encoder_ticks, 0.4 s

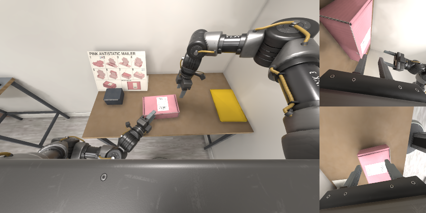R joints 97 18 -107 89 -70 9 66, 554 -126 195, -1 10 -100, -99 -11 0, 68. L joints 26 31 -99 121 60 -27 -76, 423 38 135, 82 -55 -17, 15 -9 98, 33. Torso joints 817. Base. Head 0 57. Camera 120 0 699, 54 0 -84, 0 -100 0
3149,2254,827,3065,1256,2150,2797,68,2343,2402,917,3419,2726,1745,1185,33,817,0,0,2048,2049,2701

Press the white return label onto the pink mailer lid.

3149,2252,827,3065,1255,2149,2799,68,2349,2448,922,3484,2725,1734,1169,49,817,0,0,2048,2049,2700
